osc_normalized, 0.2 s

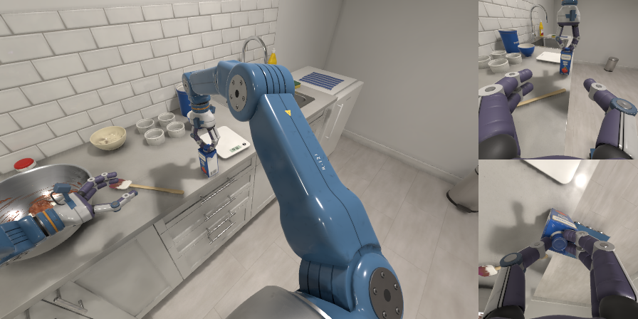R 645 -383 142, -7 2 -100, -90 -43 5, 17, tips 0 -18 145, 12 15 146, -12 17 147. L 632 -73 170, 17 -97 -17, -98 -17 0, 80, tips 0 49 145, 12 -48 146, -12 -48 146. Camera 140 -58 614, 52 -52 -68, -70 -72 1

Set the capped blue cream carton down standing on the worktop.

[-0.003, -0.003, -0.028, 0.000, 0.000, 0.000, 0.97, 0.000, 0.000, 0.000, 0.000, 0.000, 0.000, 0.000, 0.000, 0.000, -0.002, 0.001, 0.003, 0.000, 0.000, 0.000, -0.28, 0.000, 0.000, 0.000, 0.000, 0.000, 0.000, 0.000, 0.000, 0.000]
